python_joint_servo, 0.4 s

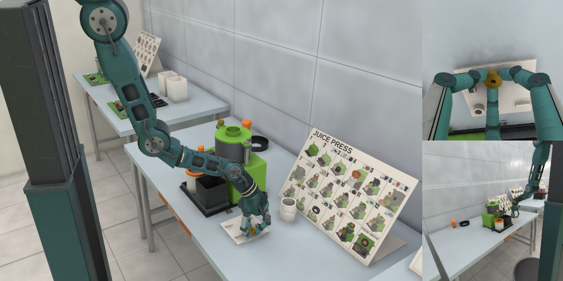R joints -1 8 58 -23 -30 -146, 455 -15 24, -1 0 -100, -96 28 0, 20, tips 0 -17 151, 16 9 151, -16 9 151. Torso joints 811. Base. Camera 221 -926 860, 10 88 -46, 99 -13 -2
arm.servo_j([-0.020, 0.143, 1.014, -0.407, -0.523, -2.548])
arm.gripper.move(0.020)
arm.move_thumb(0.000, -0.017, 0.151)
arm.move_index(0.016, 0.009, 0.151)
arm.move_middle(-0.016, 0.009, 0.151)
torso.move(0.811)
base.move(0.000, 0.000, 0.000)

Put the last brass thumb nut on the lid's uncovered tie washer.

arm.servo_j([-0.018, 0.130, 1.059, -0.385, -0.552, -2.574])
arm.gripper.move(0.005)
arm.move_thumb(0.000, -0.004, 0.145)
arm.move_index(0.000, 0.000, 0.142)
arm.move_middle(0.001, 0.000, 0.142)
